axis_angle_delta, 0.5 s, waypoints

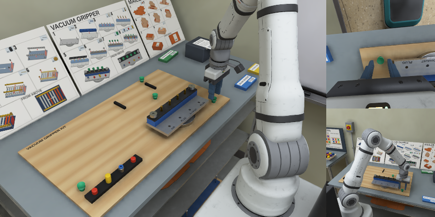R 395 -302 53, 0 0 -100, 0 100 0, 38. Base. Camera -35 549 680, 50 -62 -60, -78 -63 1

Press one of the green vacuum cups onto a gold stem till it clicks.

position: 0.0 -0.1 -2.2
base: 0.0 0.0 0.0
